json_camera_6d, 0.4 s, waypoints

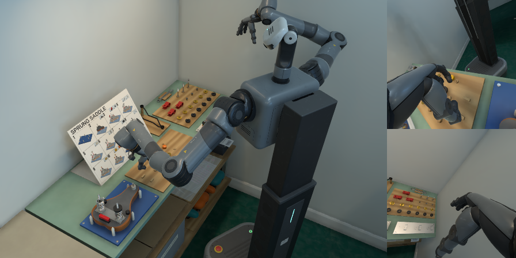R 273 -471 1890, -3 79 62, -54 -54 65, 96, tips 17 -13 122, 29 106 123, 6 107 125, -18 107 121. L -196 177 1708, -3 79 61, -92 22 -33, 28, tips 17 -16 108, 27 -78 109, 6 -43 75, -13 -40 67. Base. Camera 1287, 3 -79 -62
{"right": {"position": [0.273, -0.471, 1.890], "rotation": [-0.844, 0.309, -0.438, -0.535, -0.535, 0.654], "gripper": 0.096, "thumb": [0.017, -0.013, 0.122], "index": [0.029, 0.106, 0.123], "middle": [0.006, 0.107, 0.125], "ring": [-0.018, 0.107, 0.121]}, "left": {"position": [-0.196, 0.177, 1.708], "rotation": [0.398, 0.566, -0.722, -0.917, 0.222, -0.332], "gripper": 0.028, "thumb": [0.017, -0.016, 0.108], "index": [0.027, -0.078, 0.109], "middle": [0.006, -0.043, 0.075], "ring": [-0.013, -0.040, 0.067]}, "base": [0.000, 0.000, 0.000]}

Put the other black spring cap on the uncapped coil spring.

{"right": {"position": [0.273, -0.471, 1.890], "rotation": [-0.844, 0.309, -0.439, -0.535, -0.535, 0.654], "gripper": 0.096, "thumb": [0.017, -0.013, 0.122], "index": [0.029, 0.106, 0.124], "middle": [0.006, 0.107, 0.125], "ring": [-0.018, 0.107, 0.121]}, "left": {"position": [-0.156, 0.154, 1.822], "rotation": [0.103, 0.608, -0.787, -0.994, 0.035, -0.103], "gripper": 0.028, "thumb": [0.017, -0.015, 0.108], "index": [0.026, -0.077, 0.108], "middle": [0.006, -0.044, 0.074], "ring": [-0.013, -0.040, 0.067]}, "base": [0.000, 0.000, 0.000]}
